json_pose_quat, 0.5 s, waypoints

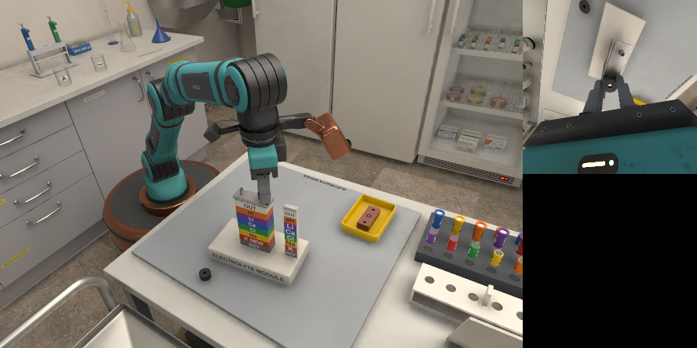R 972 14 198, 0 0 -100, -91 42 0, 25. Camera 1478 -254 649, -72 38 -58, 50 86 -7
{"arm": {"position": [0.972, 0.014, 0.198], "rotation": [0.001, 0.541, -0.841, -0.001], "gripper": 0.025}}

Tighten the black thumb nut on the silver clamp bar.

{"arm": {"position": [0.973, 0.014, 0.197], "rotation": [0.001, -0.007, -1.000, -0.001], "gripper": 0.000}}
